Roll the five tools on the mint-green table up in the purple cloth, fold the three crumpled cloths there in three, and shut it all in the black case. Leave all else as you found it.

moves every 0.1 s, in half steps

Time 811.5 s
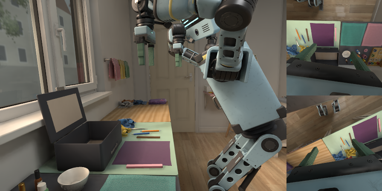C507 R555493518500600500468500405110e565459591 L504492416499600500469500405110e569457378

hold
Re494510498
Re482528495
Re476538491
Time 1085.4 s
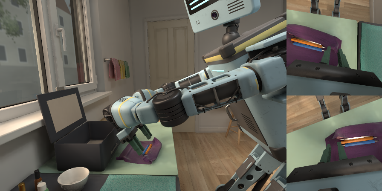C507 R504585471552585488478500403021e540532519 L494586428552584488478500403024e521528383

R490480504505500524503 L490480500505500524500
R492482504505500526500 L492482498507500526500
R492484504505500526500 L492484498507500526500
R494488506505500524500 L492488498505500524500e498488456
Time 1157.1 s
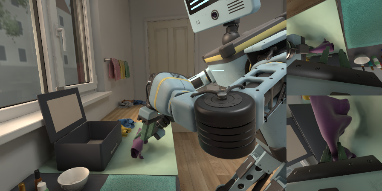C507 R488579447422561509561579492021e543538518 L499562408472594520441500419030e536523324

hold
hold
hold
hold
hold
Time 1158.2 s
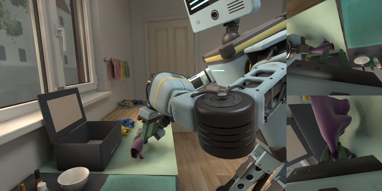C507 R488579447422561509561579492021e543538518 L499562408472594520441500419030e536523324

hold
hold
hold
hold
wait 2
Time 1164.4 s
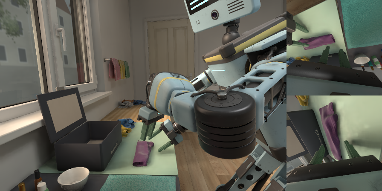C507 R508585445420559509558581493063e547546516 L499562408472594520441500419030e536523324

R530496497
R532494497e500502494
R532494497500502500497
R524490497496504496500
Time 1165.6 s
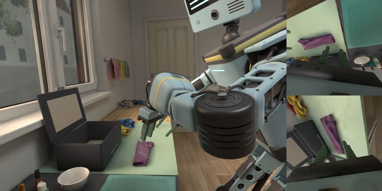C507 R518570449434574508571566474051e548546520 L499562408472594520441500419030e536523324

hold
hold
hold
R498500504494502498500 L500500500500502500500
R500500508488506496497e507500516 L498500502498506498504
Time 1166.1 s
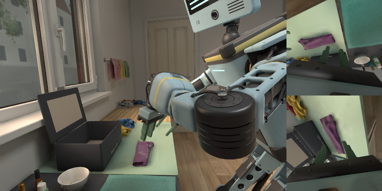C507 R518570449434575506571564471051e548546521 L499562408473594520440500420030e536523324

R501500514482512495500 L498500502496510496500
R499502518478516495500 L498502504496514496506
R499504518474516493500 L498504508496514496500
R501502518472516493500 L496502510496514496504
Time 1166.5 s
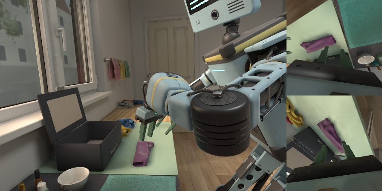C507 R518570453438579500570555453048e552548526 L498562409478595520433499426041e535522326

R499502518472518493500 L496502512496516496500
R499504516472518493500 L497506514496516496503
R499504514472516491500 L497506514496516496500
R497502514470516491497 L497506516496516496503
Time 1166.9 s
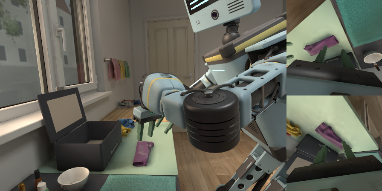C507 R518571456442581490565538434048e559552533 L498563412483597519424499435047e532522329

R497502514470518493500 L497506518496514496500
R496504512472518493500 L497508520496514496503
R496504510472518493500 L497508520496516496500
R496504510472518493500 L497508522496516496504
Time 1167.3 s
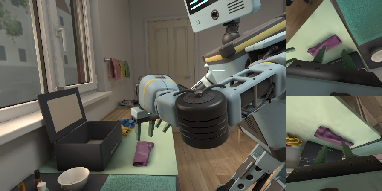C507 R517571459444581480557519420045e566555538 L497565417488598518417500444054e529523334

R494504510472518493500 L497508522496514496500
R494504508472518493500e529508521 L497510524494516496506
R492504508478522495500 L497512524494520498500
R492506510486526497500 L495514526492524498508
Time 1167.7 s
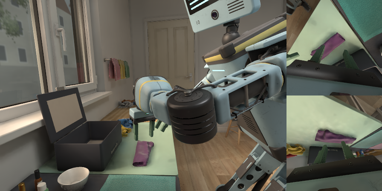C507 R515572461444579474544501410045e572558542 L496567422492599515410499456067e526523341

R492512510494530498500 L495518530492528498500
R490516512500532500500 L497522536492532498508
R490520512500534500500 L498528542490532498500
R490524512500536502500 L496534546490532498508
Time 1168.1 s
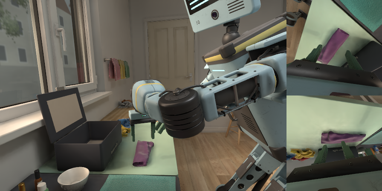C507 R513576463440579487521499402045e574562537 L496573430497600509403499478083e523524351

R490528512500536500500 L496536550490532498500e484502565
R490528512502534500500 L496538550490532498505e486500565
R490526510502530500500 L498536550492530498500
R492524508500526500500 L498532544494524498503
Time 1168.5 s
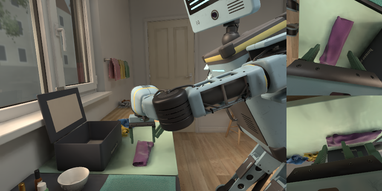C507 R511582466439579502497500400045e575567531 L495581441500600502400500501092e520525365

R494516506500520500500 L497522532496518500500
R496512502500512500500 L499516520496512500500
R498506500500506500500 L498508510
hold
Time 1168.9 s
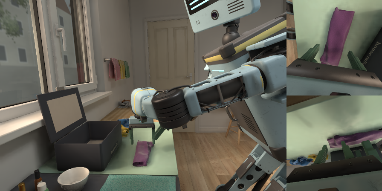C507 R511584467439579507488500401045e576568528 L495583445500600500400500508092e520526372

L500500500
hold
R500500500500500500496
R498504496 L500502500
R496508490500500500495 L498504500
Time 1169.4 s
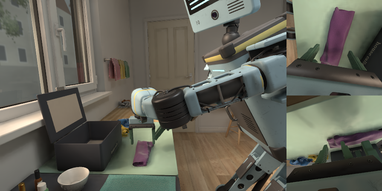C507 R510584466439579507488500401041e576568527 L495584445500600500400500508092e520526372

R495514486e496498494 L498508498
R493518486 L498510498
R492520492 L498510498
R490522496 L500510500
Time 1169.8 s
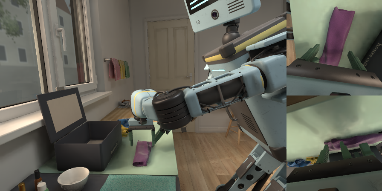C507 R509589464439579507488500401036e575568526 L494586444500600500400500508092e520526372

R490522498 L500508500
R492520500500498502497 L500508500
R494516500 L500504500502500500500
R496510500500500500500 L500502500
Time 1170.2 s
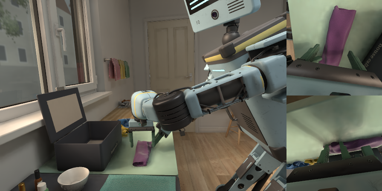C507 R507593464438578507489500401033e576569526 L495587445500600501400500508092e520527372

R498504500
hold
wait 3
R500500500500500500490
R500500500500500500490
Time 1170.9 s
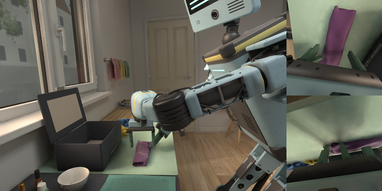C507 R507593464439579507488500401026e576569526 L494587444500600501400500508092e520527371

R500500500500500500490
R500500500500500500490
R500500500500500500490
R500500500500500500493
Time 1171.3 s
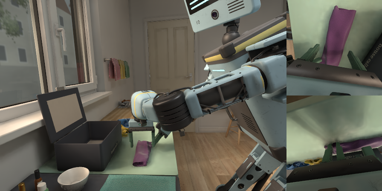C507 R507593464439579507488500401013e576569526 L494587444500600501400500508092e520527371

R500500500500500500493
R500500500500500500494
hold
hold
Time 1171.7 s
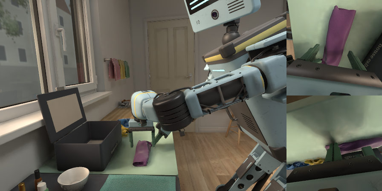C507 R507593464439579507488500401002e576569526 L494587444500600501400500508092e520527371

hold
hold
hold
hold
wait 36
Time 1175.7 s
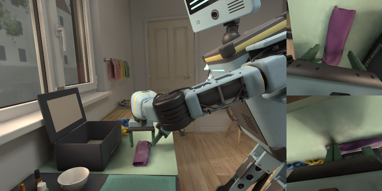C507 R507593464439579507488500401002e576569526 L494587444500600501400500508092e520527371

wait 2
R502496500 L500504500
R506492500 L500508500498502500496
R512490500 L498512500
R514492499 L498516500
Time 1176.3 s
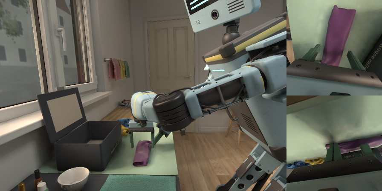C507 R508591464439579507488500401002e576569526 L494588444500600500400500509088e521528372

R514494499 L500520500
R514498499 L500520500500500500496
R512500500 L498518500
R510500502 L498516500
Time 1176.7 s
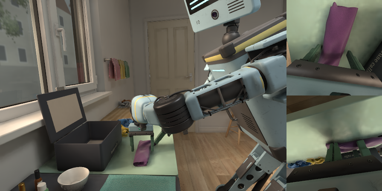C507 R511591464439579507489500401002e577570526 L494592444500600500400500509084e521530373

R506500502 L500512500
R504500500 L500508500
hold
hold
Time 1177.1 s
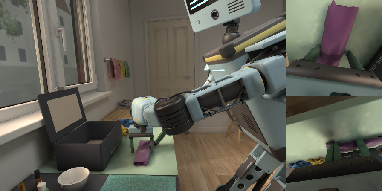C507 R512591464439579507488500401002e578570526 L494595444500600500400500509084e522531373

hold
R504500500 L502500500500500500495
R506500500 L504500500500500500489
R508500500 L506500500
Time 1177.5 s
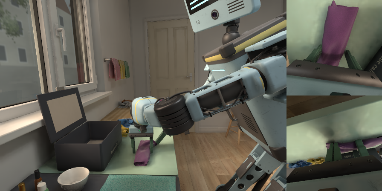C507 R513591464439579507489500401002e578570526 L494594444500600500400500509073e522531373

R508500500 L506500500500502500495
R508502500 L506500500
R508502500 L504500500500500500493
R508500500 L504500500500500500500
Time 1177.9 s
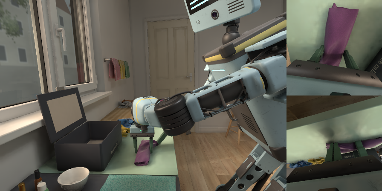C507 R514591463439579507489500401002e579570527 L495594444500600500400500509061e522531372

R508500500 L506500500500502500496
R508500500 L506500500
R508500500 L506500500500500500494
R508500500e498498504 L506500498500500500500
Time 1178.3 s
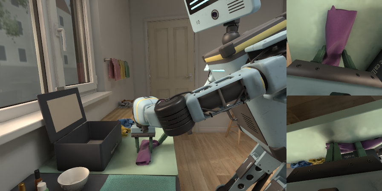C507 R516591463439579507489500401002e580571527 L497594444500600500401500510052e522531372

R510500500 L504500498500502500495
R508500500 L504500500
R508500500 L504500500500500500494
R508500500 L506500500500500500500
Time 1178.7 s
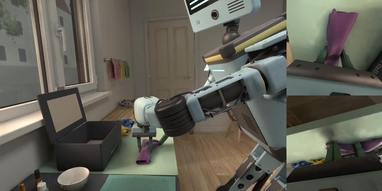C507 R518591463439579507489500401002e580571527 L498594444500600500401500511041e522531371

R508500498 L506500500
hold
R502500500
hold
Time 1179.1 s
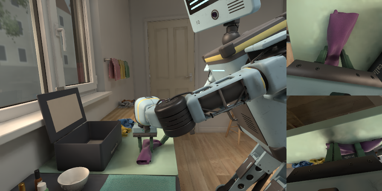C507 R519591463439579507489500401002e581571527 L498594444500600500401500511041e522531371

hold
hold
hold
hold
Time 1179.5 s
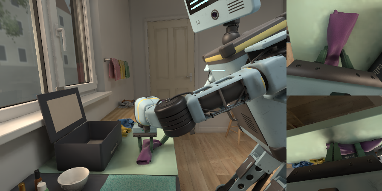C507 R519591463439579507489500401002e581571527 L498594444500600500401500511041e522531371

hold
hold
hold
hold
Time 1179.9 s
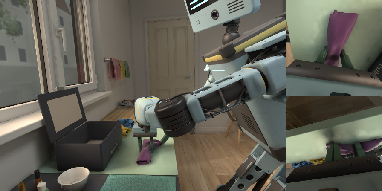C507 R519591463439579507489500401002e581571527 L498594444500600500401500511041e522531371

hold
hold
hold
hold
hold
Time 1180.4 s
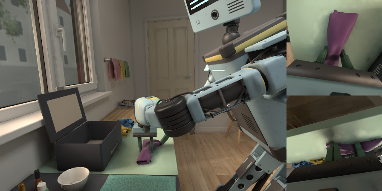C507 R519591463439579507489500401002e581571527 L498594444500600500401500511041e522531371

hold
hold
hold
hold
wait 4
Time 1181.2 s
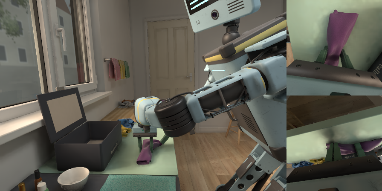C507 R519591463439579507489500401002e581571527 L498594444500600500401500511041e522531371

hold
hold
hold
hold
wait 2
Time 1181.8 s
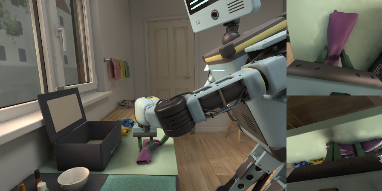C507 R519591463439579507489500401002e581571527 L498594444500600500401500511041e522531371

hold
hold
hold
hold
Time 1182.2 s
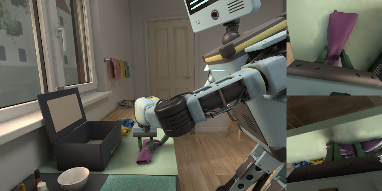C507 R519591463439579507489500401002e581571527 L498594444500600500401500511041e522531371

hold
hold
hold
hold
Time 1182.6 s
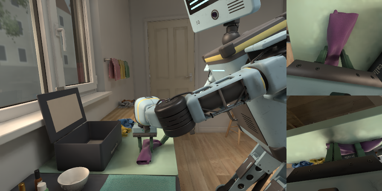C507 R519591463439579507489500401002e581571527 L498594444500600500401500511041e522531371

hold
hold
hold
hold
hold
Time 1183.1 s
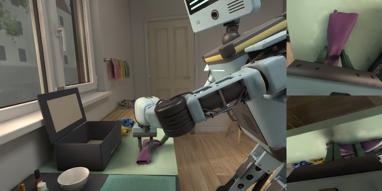C507 R519591463439579507489500401002e581571527 L498594444500600500401500511041e522531371

hold
hold
hold
hold
hold
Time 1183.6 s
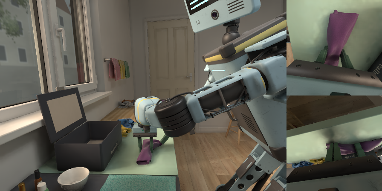C507 R519591463439579507489500401002e581571527 L498594444500600500401500511041e522531371

hold
hold
hold
R502498500498500502508
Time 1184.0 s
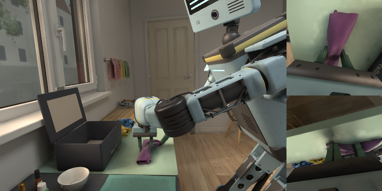C507 R519591463439579507489500401002e581571527 L498594444500600500401500511041e522531371

R502498498500500504518
R502498498500500504500
R502498498500500504500
R502498500
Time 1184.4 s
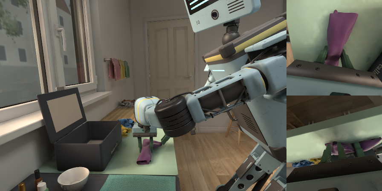C507 R519590463436577507489500401020e582571528 L498594444500600500401500511041e522531371

hold
hold
hold
hold
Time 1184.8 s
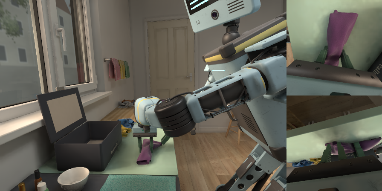C507 R520590463436577507489500401020e582571528 L498594444500600500401500511041e522531371

hold
hold
R506496498500502502500
R512490494500502504505
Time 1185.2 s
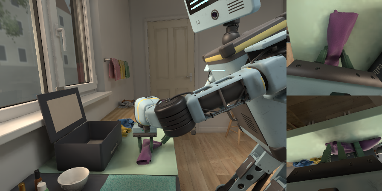C507 R520590462436576508488500401022e582571527 L498594444500600500401500511041e522531371

R516486487500500508500
R511486484502500510500
R501490476502500510500
R487494468502500510504
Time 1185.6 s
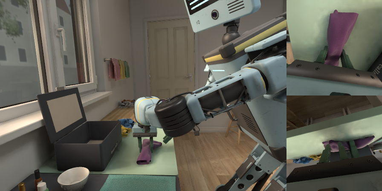C507 R522587458430571508488500401029e582573524 L498594444500600500401500511041e522531371

R473498465500500510500e477500469
R463498465500500508500e473496471
R463500475500500506500
R470504489
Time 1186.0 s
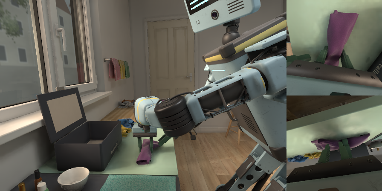C507 R515587452427568509488500401029e577572518 L498594444500600500401500511041e522531371

R474510499500500502500
R474514501
R476518501
R480520501
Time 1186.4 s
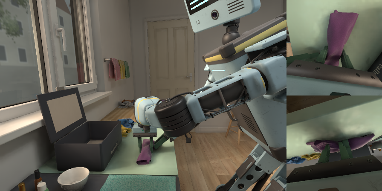C507 R509590452426567509488500401029e576572518 L498594444500600500401500511041e522531371

R486516501
R492510500
hold
R500502500
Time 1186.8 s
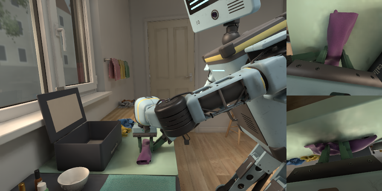C507 R507592452426567509488500401029e576572517 L498594444500600500401500511041e522531371

hold
hold
hold
hold
